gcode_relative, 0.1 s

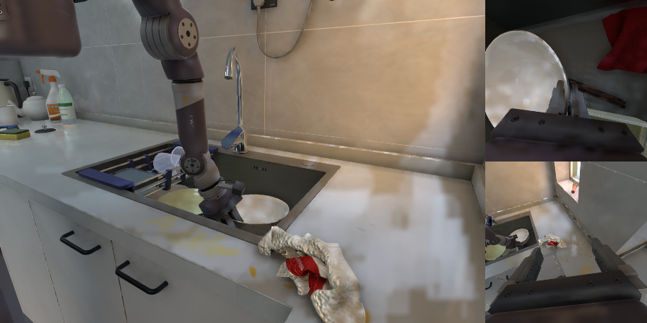R 400 40 1150, 33 80 -50, 94 -32 10, 94. L 135 525 685, 37 25 -90, -20 -92 -34, 13. Camera 490 -2 1097, -51 80 -33, 84 54 -1

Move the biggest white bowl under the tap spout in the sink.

T2 G91 G1 X-1.8 Y0.6 Z-4.8 A0.0 B0.0 C0.0 S0.0
